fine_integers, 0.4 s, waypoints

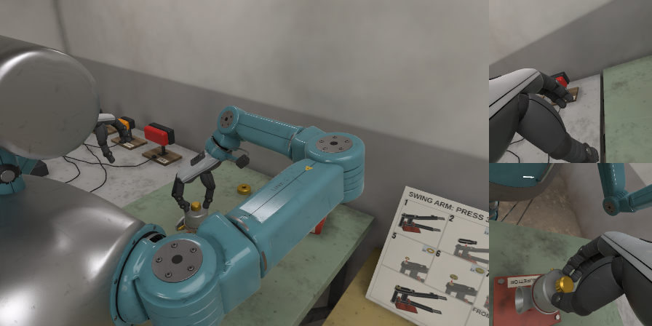R 457 -76 977, 1 -1 -100, -44 90 -1, 30, tips 16 25 125, 21 70 126, 4 69 125. L 558 201 1039, 21 -24 -95, -98 -12 -18, 76, tips 15 -1 125, 21 -92 125, 4 -92 125. Base. Camera -172 -392 1460, 84 26 -47, 30 -95 1
45671,-7568,97690,-7005,30580,-180,2985,1577,2460,12452,2136,7007,12555,388,6883,12544,55771,20076,103943,22732,-20560,4953,7581,1532,-149,12470,2112,-9231,12514,413,-9228,12531,0,0,0

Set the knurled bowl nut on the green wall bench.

45588,-7429,97738,4860,31019,-56,3085,1485,2389,12451,2139,6984,12558,391,6938,12543,55796,20077,103985,22744,-20561,4953,7574,1541,-123,12466,2110,-9220,12545,415,-9181,12529,0,11,-1
